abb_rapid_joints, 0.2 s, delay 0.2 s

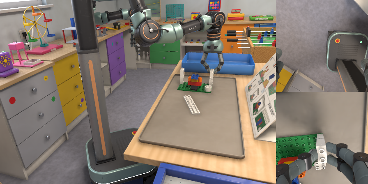R joints 3 21 97 20 -98 43, 441 -353 855, 3 -2 -100, 76 -65 4, 10, tips 0 -14 145, 12 12 147, -12 14 146. L joints -33 19 131 16 -96 102, 242 280 863, 0 0 -100, 0 -100 0, 126, tips 0 75 145, 12 -74 147, -12 -74 147. Torso joints 811. Base. Camera -180 -1224 1222, 24 88 -42, 95 -29 -6
T_ROB_R: MoveAbsJ [3.4,20.8,97.0,19.9,-98.2,42.8], vmax, fine, tool0;
T_ROB_R: g_MoveTo 9.7;
T_ROB_R: Set_thumb [0.0,-13.8,144.9];
T_ROB_R: Set_index [11.5,12.4,146.6];
T_ROB_R: Set_middle [-11.5,13.7,146.1];
T_ROB_L: MoveAbsJ [-33.1,18.7,131.5,15.7,-96.4,102.3], vmax, fine, tool0;
T_ROB_L: g_MoveTo 126.1;
T_ROB_L: Set_thumb [0.0,75.1,145.4];
T_ROB_L: Set_index [11.5,-74.1,146.5];
T_ROB_L: Set_middle [-11.5,-74.1,146.5];
Set_torso [810.6];
Set_base [0.0,0.0,0.0];

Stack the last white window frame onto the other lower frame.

T_ROB_R: MoveAbsJ [3.1,20.8,97.3,19.8,-98.2,42.9], vmax, fine, tool0;
T_ROB_R: g_MoveTo 0.0;
T_ROB_R: Set_thumb [0.0,6.9,134.6];
T_ROB_R: Set_index [11.5,-3.5,139.6];
T_ROB_R: Set_middle [-11.5,-1.1,139.8];
